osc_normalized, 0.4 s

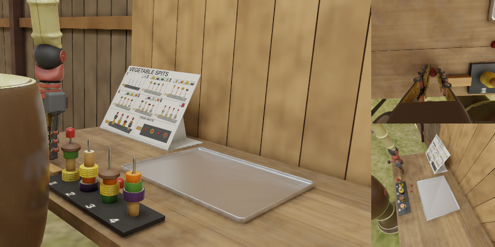R 365 266 42, 0 0 -100, -1 -100 0, 20. Base. Camera -137 -728 372, 72 66 -21, 69 -73 5

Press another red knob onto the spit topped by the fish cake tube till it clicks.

[-0.032, -0.210, 0.488, 0.000, 0.000, 0.000, 0.82, 0.000, 0.000, 0.000]
